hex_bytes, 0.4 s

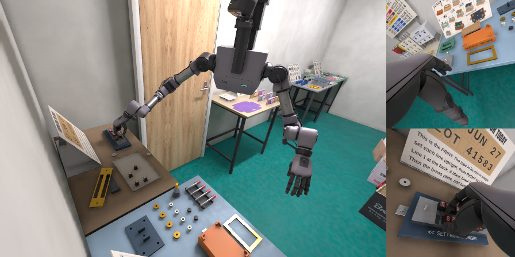R -450 727 1079, -2 100 -2, -93 -2 -36, 12, tips 14 27 124, 22 63 126, 5 45 65, -12 42 57, -28 40 52. L 484 597 587, 0 100 0, 38 0 92, 96, tips 15 12 123, 26 -105 124, 5 -106 125, -16 -106 122, -40 -102 103. Base. Camera 795, 4 51 86, 100 -8 0

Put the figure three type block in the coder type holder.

BA773A77B8127F87D2E3E8008008008008008008007F48598027F28548037E9843800800800800800800000800800800800800800800800800800800800800800800800800800
